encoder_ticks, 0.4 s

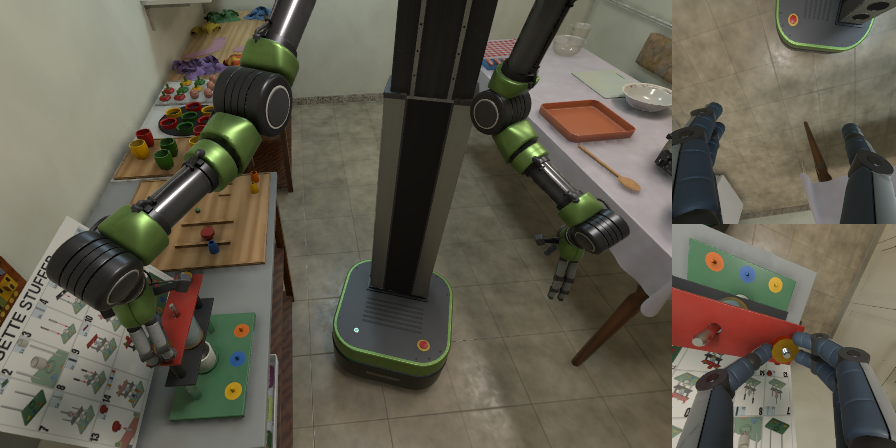R joints 12 46 40 -23 -103 -56, 687 -367 232, 15 13 -98, 72 66 20, 20, tips 0 -20 145, 12 18 146, -12 18 147. L joints 47 -18 90 -28 -100 -45, 170 390 24, 0 0 -100, -100 0 0, 126, tips 0 75 145, 12 -74 147, -12 -74 147. Torso joints 816. Base. Camera 896 3 809, -68 -19 -70, -26 97 -2
2180,2574,2503,1781,880,1414,20,0,-20,145,12,18,146,-12,18,147,2582,1842,3073,1727,906,1539,126,0,75,145,12,-74,147,-12,-74,147,816,0,0,2048

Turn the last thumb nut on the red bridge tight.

2204,2625,2407,2084,785,2120,5,0,-10,142,12,12,144,-12,10,145,2581,1842,3072,1727,906,1539,126,0,75,145,12,-74,147,-12,-74,147,816,0,0,2048
